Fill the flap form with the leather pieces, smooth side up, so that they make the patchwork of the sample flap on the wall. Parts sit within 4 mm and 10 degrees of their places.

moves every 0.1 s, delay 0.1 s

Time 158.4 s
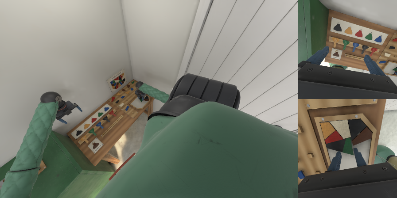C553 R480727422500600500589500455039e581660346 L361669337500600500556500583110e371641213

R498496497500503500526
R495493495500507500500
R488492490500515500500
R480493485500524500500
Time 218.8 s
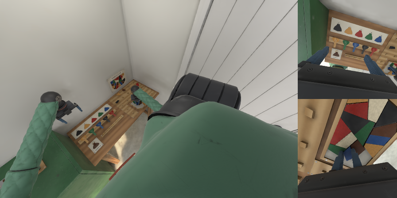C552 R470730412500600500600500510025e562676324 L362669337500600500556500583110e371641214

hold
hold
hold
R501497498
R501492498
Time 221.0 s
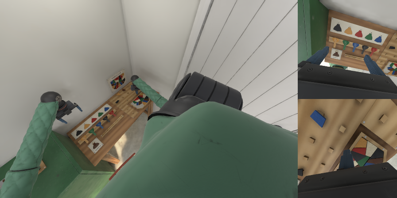C553 R467723443500600500599500517000e552668345 L362669337500600500556500583110e371641213

R495497561500496500500
R496497559501496500500
R497497555501496501500
R497497543501497501500
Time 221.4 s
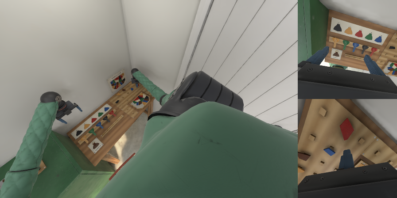C553 R465722470500600499597500523000e539658364 L362669337500600500556500583110e371641213

R498497532501498500500
R498497520
R499497508
hold
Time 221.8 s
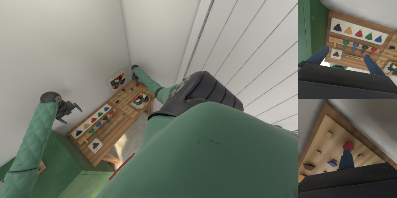C553 R464722482500600499597500525000e530649374 L362669336500600500556500583110e371641212

hold
R500498499
hold
hold
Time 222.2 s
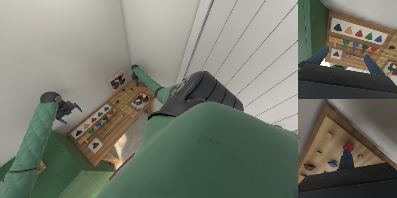C553 R464722483500600500597500525000e529648375 L362669336500600500556500583110e371641213

R501498498
R501499498
R501503498
R501508498
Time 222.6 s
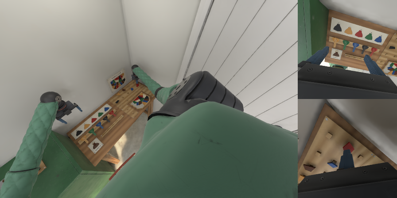C553 R464723483500600500597500525000e530648374 L362669336500600500556500583110e371641213

R501509498
R500507498
R499505498
R500504498
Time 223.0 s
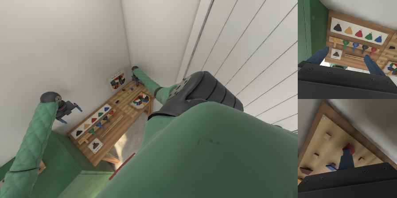C553 R464727483500600500597500525000e528649374 L362669336500600500556500583110e371641213

R501502499
R500500499
R499500500
R497500501
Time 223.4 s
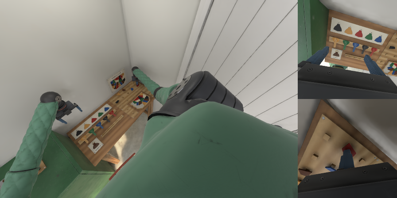C553 R464728483500600500597500525000e527648375 L362669336500600500556500583110e371641213

R496500501
R496500501
R497500500
R498499499
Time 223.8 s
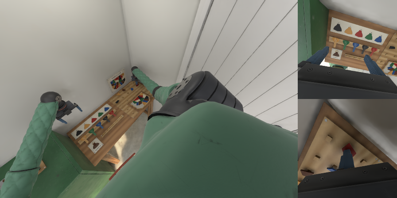C553 R462728485500600500597500525000e525647376 L362669337500600500556500583110e371641213

R500496498
R501493498500499500540
R503490497501499500540
R505490495501500500540
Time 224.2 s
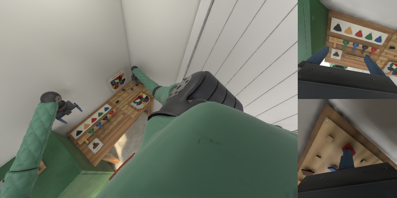C553 R463727484500600500597500526000e525647376 L362669336500600500556500583110e371641213

R505492494500500500540
R504494496500500500521
hold
hold
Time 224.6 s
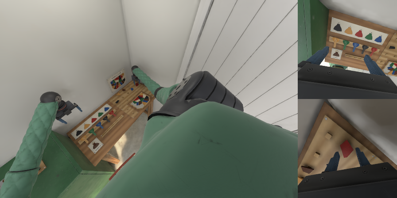C553 R464725483500600500597500526051e528649375 L362669336500600500556500583110e371641213

hold
hold
hold
hold
hold
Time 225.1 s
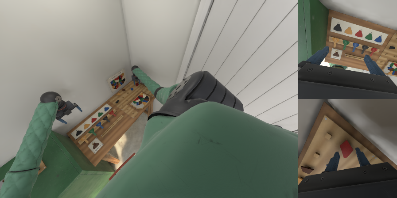C553 R464725483500600500597500526051e529649374 L362669336500600500556500583110e371641213

R501497498
hold
hold
hold
R501503499
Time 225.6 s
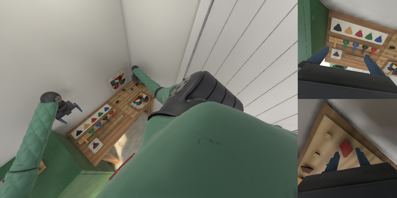C553 R464725483500600500597500526051e529649374 L362669336500600500556500583110e371641213

R501509499500499501500
R500508498
R500504498
hold
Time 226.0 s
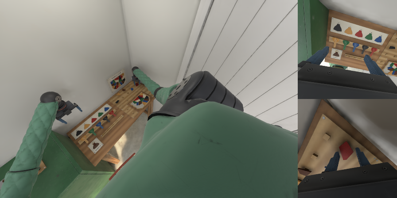C553 R464728483500600500596500527051e528649374 L362669336500600500556500583110e371641213

R501498498
hold
hold
R500497499500500500486
hold
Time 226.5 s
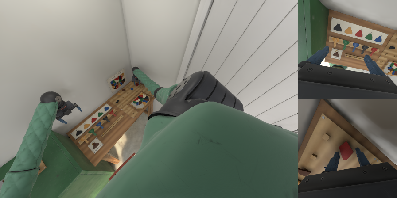C553 R464729483500600500596500527051e528649374 L362669336500600500556500583110e371641213

R501498498
hold
R501497498
R500492499
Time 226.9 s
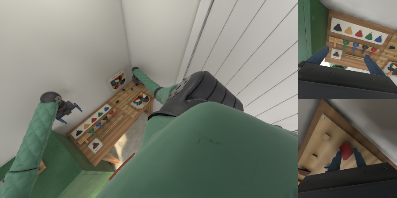C553 R465729483500600500596500527038e528649374 L362669336500600500556500583110e371641213

R500487498
R501485495
R503485489
R506489478
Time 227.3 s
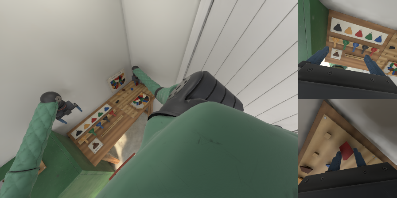C553 R465725482500600500596500527038e530649374 L362669336500600500556500583110e371641212

R509494464
R512498451500501500500
R514498443
R515499440
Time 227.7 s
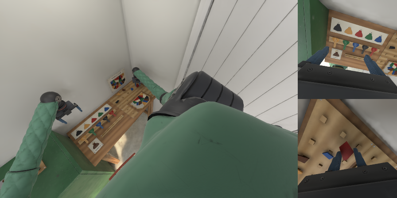C553 R468722469500600501596500526038e542657364 L362669336500600500556500583110e371641212

R515499439
R514499438
R514499438499501500500
R515500439
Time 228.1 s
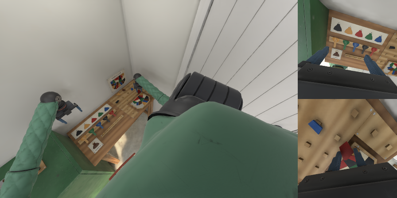C553 R474722444500600501597500526038e558666347 L362669337500600500556500583110e371641213

R515500440
R515499441
R513500446500501500500
R511506455
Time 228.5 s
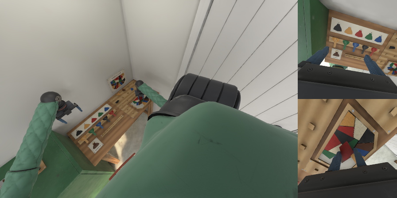C552 R480722419500600500597500525038e571671330 L362669337500600500556500583110e371641214

R508512467
R505513480
R502511489499500499500
R500505496
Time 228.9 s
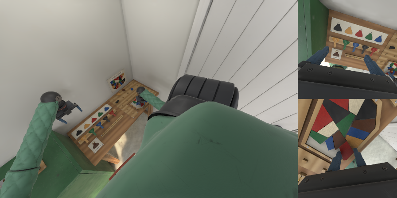C552 R484727404500600500597500524038e578673319 L361669337500600500556500583110e370641214

R500500498
hold
hold
hold
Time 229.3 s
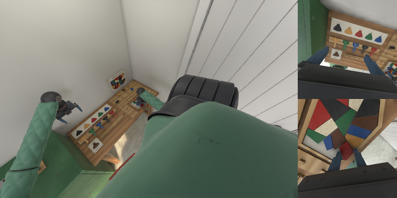C552 R484728403500600500597500524038e578673318 L361669337500600500556500583110e371641214

hold
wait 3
R500499499
hold
hold
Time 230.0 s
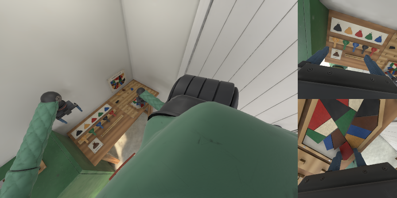C552 R484729403500600500597500524038e578673318 L361669337500600500556500583110e371641214

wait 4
R500501499
R500503499
R501502499
hold
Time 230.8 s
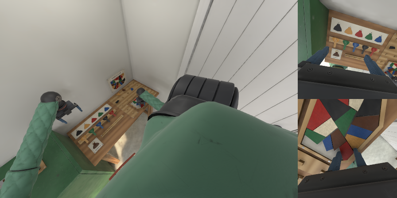C552 R484730403500600500597500524038e577673318 L361669337500600500556500583110e371641214

hold
hold
R500498498500500501504
hold
hold
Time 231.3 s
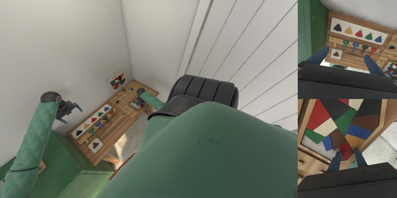C552 R484730403500600500597501524042e577673317 L361669337500600500556500583110e371641214

hold
R501496499
R501490499
R500488499
hold
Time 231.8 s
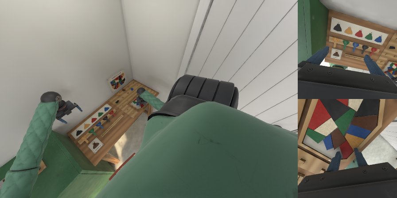C552 R484728403500600500597501524042e578673317 L361669337500600500556500583110e371641214

hold
hold
R500492499
R500486499501501500500
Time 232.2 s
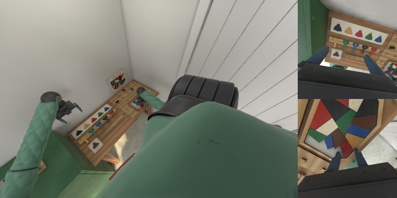C552 R484727403500600500597501524042e578673318 L361669337500600500556500583110e371641214

R499484502501502499500
R496485506501504499506
R488489518503509498500
R481494530505515497500
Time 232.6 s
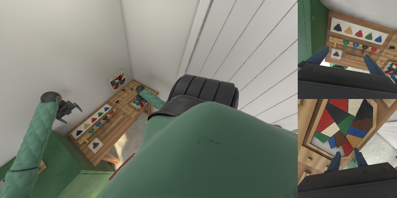C552 R483721406501600501598499520042e577673319 L361669337500600500556500583110e370641214

R474497542507521497500
R470498547509524497500
R468498550511525497500
R468498551511526498500
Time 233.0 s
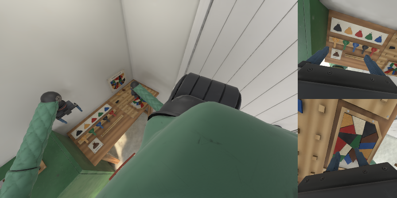C552 R471721424507599511599494487048e559676326 L361669337500600500556500583110e371641214

R469497551512526499500
R468497550512525500500
R469497548512523500500
R471498546512522501500e446484528
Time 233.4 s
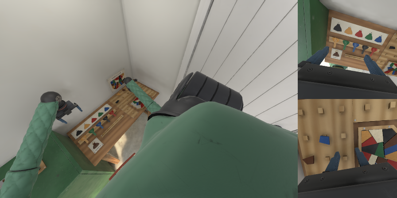C552 R458721447515596522587498451048e534674336 L362669337500600500556500583110e371641214

R477505536511518501500e457484523
R483510528509514501500e464486519
R490511516506508501500
R495508508503504501500
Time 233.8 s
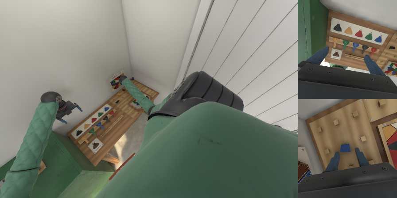C553 R449724461521593530572506431048e517669344 L362669337500600500556500583110e372641213

hold
R500500499
hold
hold
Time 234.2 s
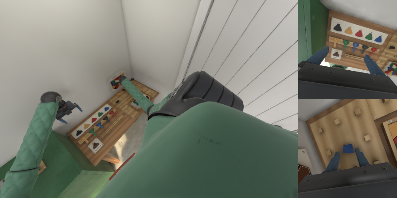C553 R448726463521593531571508430048e514668345 L362669337500600500556500583110e371641213

R501504500501501499500
R502509501502501498500
R502508500
R501503499
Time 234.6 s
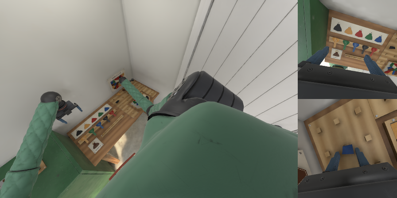C553 R448729463523592532570508429048e514668345 L362669337500600500556500583110e371641213

R501500499
hold
hold
hold
hold
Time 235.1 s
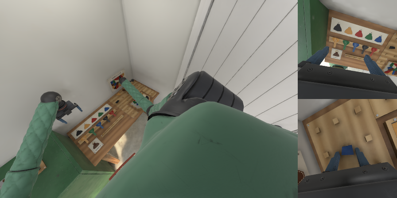C553 R448730463523592533570508429048e514668345 L362669337500600500556500583110e371641213

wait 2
R500497499500501500494
R500497499499501500487
hold
R500497498
R500490498
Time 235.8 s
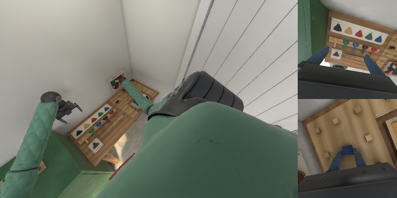C553 R448730464523592531570507429037e513668346 L362669337500600500556500583110e371641213

R500482498
R501478498500498500500
R501480496498494499500
R502486490495486496500
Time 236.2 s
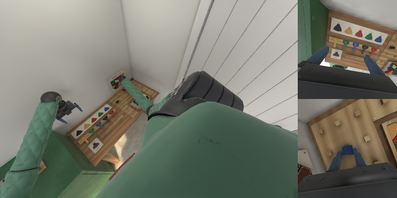C553 R448724463523592532571507430037e514668345 L362669337500600500556500583110e372641213

R503492485492477494500
R505496480490468492500e522498510
R505498477488462492500e527496512
R505498476487460492500e527495512
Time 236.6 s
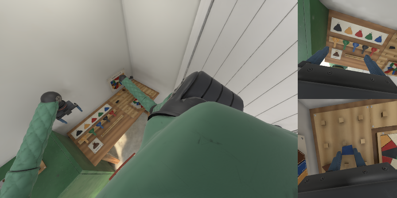C553 R449721458521594529590494456037e523668346 L362669337500600500556500583110e372641213

R505498476488460492500e526494513
R505499475488459493500
R505499475488458494500
R504498475489458494500
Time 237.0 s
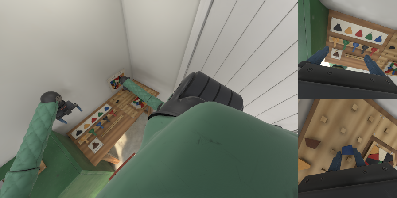C553 R451721447516596523597480516037e537667350 L362669337500600500556500583110e371641213

R504498476490459495500
R505498476490459496500
R505498475490458496500
R505498475491458497500
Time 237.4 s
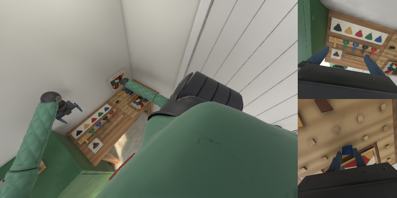C553 R453721437512598517566480572037e551662356 L362669337500600500556500583110e371641213

R505498476491458498500
R505498476492458498500
R505498475492457499500
R504498476493458500500
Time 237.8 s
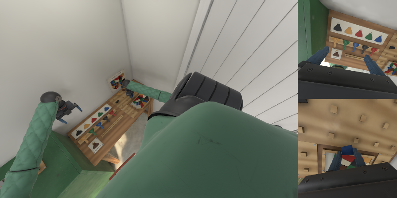C553 R455721427508599511508489599037e563655362 L362669337500600500556500583110e371641213

R505498476493457501500
R504498476494458501500
R504499478495462501500
R504507482496468502500
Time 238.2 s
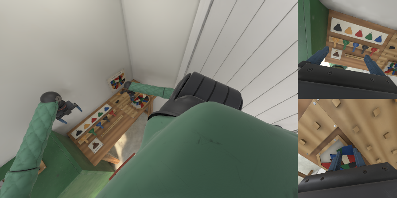C553 R456721417503600504448498585037e572646369 L362669337500600500556500583110e371641213

R503516486497477502500
R501517490498485501500
R501512495499493501500
R501505498500498500500
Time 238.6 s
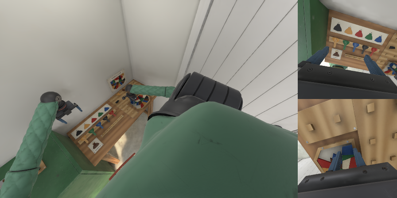C553 R457727411500600500420500560037e575643372 L362669337500600500556500583110e371641213

hold
R500498499
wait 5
R500499499
R500500499
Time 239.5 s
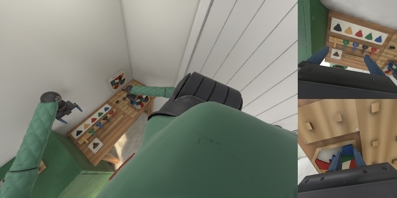C553 R458729410500600500419500559037e575643371 L362669337500600500556500583110e371641213

R500501499
R500501499
R500500499
hold
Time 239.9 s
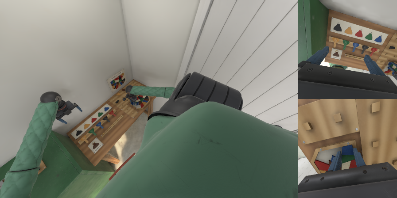C553 R457730410500600500419500559037e574644371 L362669337500600500556500583110e371641213

hold
R500498499500500500504
hold
hold
hold
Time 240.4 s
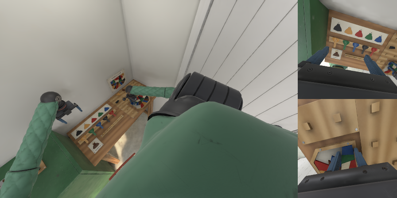C553 R457730411500600500419500559041e574644371 L362669337500600500556500583110e371641213

hold
R500493499
R500488499
R501490499e496502499
